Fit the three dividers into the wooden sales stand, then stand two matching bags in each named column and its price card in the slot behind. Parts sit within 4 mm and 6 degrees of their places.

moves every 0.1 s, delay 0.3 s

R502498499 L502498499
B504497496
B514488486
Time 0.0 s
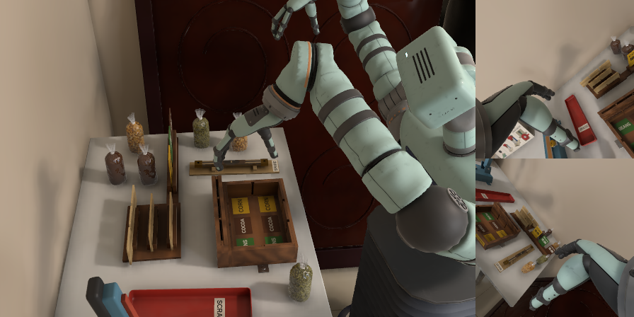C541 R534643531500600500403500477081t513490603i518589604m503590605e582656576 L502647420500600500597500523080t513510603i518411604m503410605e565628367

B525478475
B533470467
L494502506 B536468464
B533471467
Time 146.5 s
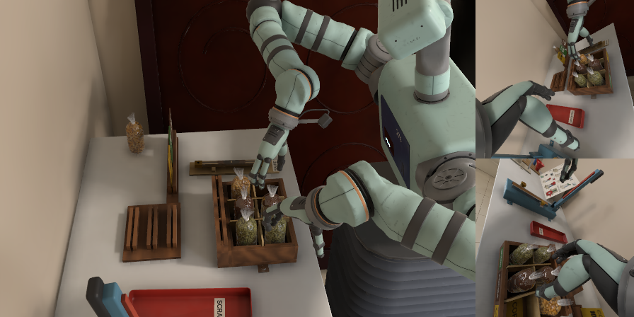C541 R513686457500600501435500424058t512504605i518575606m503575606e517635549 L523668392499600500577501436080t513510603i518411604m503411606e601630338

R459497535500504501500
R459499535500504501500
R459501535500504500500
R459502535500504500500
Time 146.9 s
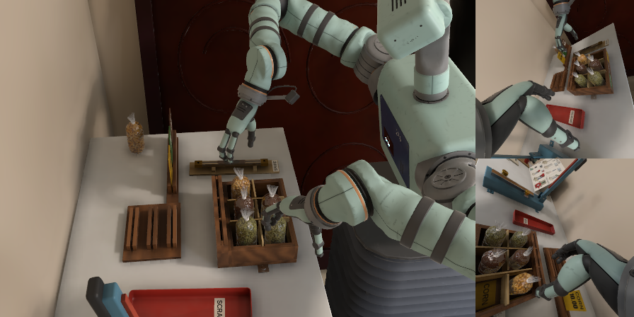C541 R495683472500600500431500427058t512504605i518575606m503575606e523637563 L522668393499600500577501436080t513510603i518411604m503411606e601630338

R460503535500505501500
R460504535500505501500
R459504535500504501500
R459505535501504501500
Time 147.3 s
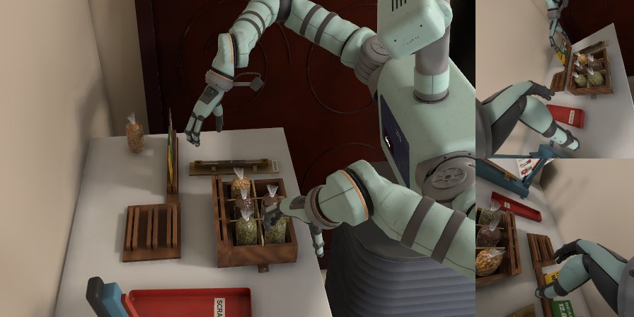C541 R476684488500600500427500432058t512504605i518575606m503575606e527642570 L522668393499600500577501436080t513510603i518411604m503411606e601630338

R460505534501505501500
R460505534500504501500
R460506534500504501500
R459507534500504500500
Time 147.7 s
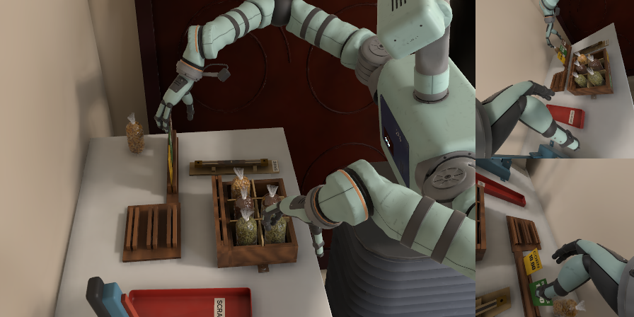C541 R457687504500600500422500437058t512504605i518575606m503575606e527646571 L522668393499600500577501436080t513510603i518411604m503411606e601630338

R460507534500504500500
R462508532501503501500
R466509528
R478510518
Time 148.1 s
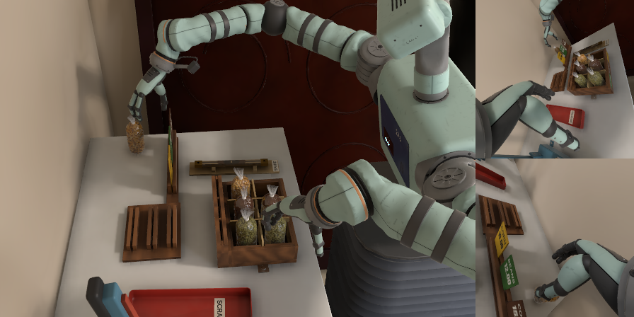C541 R439690519501600499419500441058t512504605i518575606m503575606e522651566 L522668393499600500577500436080t513510603i518411604m503411606e601630338

R489509509500501501500
R497505503
hold
hold
